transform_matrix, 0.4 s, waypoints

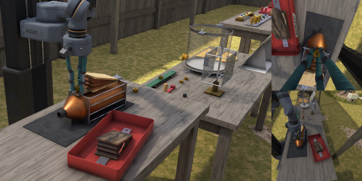R 385 -289 144, 0 0 -100, -71 -70 0, 25. Base. Camera 994 -1246 638, -33 85 -40, 92 39 6
matrix: 0.700 -0.714 -0.001 0.385 -0.714 -0.700 0.000 -0.289 0.000 0.000 -1.000 0.144; gripper: 0.025
base: 0.000 0.000 0.000

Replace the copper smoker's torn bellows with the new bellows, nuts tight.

matrix: 0.704 -0.710 0.000 0.385 -0.710 -0.704 0.000 -0.289 0.000 0.000 -1.000 0.144; gripper: 0.036
